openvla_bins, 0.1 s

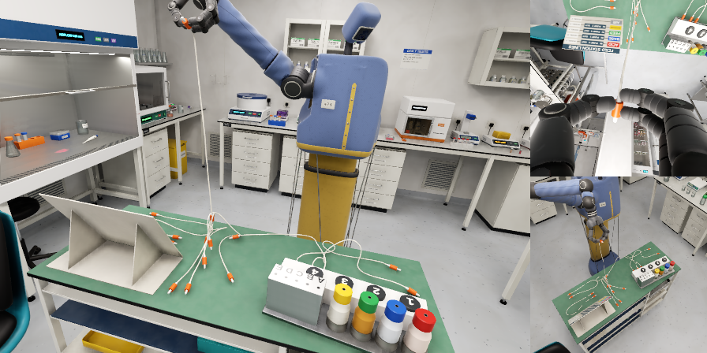R -216 -423 804, -24 97 -11, 96 22 -19, 5, tips 0 -16 159, 15 10 160, -15 13 160. Base. Camera 718, 6 -92 -38

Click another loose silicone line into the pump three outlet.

128 128 128 128 128 128 0 128 128 128 128 128 128 128 128 128 128 128 128
